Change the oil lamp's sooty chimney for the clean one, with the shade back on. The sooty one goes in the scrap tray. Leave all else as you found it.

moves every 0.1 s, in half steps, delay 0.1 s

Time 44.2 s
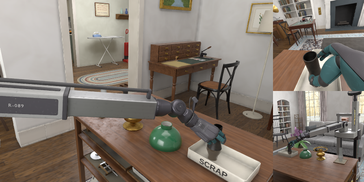C520 R586616439559569542558500419058t515511622i524584623m506584623r492531578l482532570e515583433

R421466508500492500500
R411470530500490500500
R410478549500490500500
R411482559500490500500
R410484564500490500500
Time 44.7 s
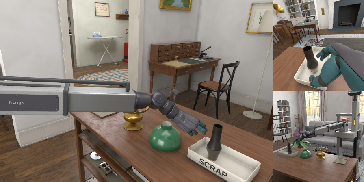C520 R563608448555569547565500424059t515511622i524585623m506585623r492531578l482532570e491576437

R413486562503490500500
R413488565503488500500
R414488566500488500500
R416488568500490500500
R416490568500490500500
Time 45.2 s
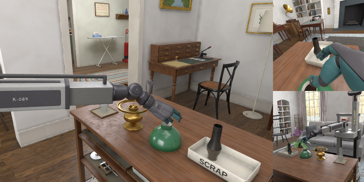C520 R538604465551568552571500430059t515511622i524585623m506585623r492531578l482532570e468572447

R416490568501488502500
R414488569501488502500
R416490568500490500500
R417490569500488500500
R420490569503488500500
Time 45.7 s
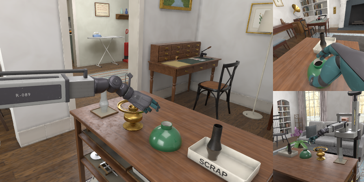C520 R514600483546568557578500437059t515511622i524585623m506585623r492531578l482532570e447569457

R419492568503490500500
R417492569500490500500
R417492569500488500500
R419492568501488502500
R417492569501488502500
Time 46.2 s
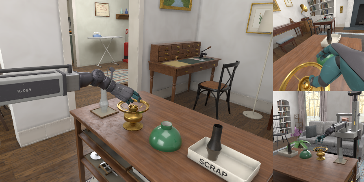C520 R490597502541567562583500445059t515511622i524585623m506585623r492531578l482532570e427567467

R420492569502488499500
R418494571502488499500
R419494568501488502500
R417496569501490502500
R417496569500490500500
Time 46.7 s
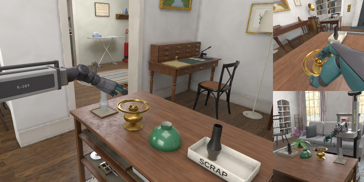C520 R467594521535567566588500453059t515511622i524585623m506585623r492531578l482532570e409565478

R417500569500488500500
R417502569501486502500
R419506568503488500500
R426512564503488500500
R446520548500490500500
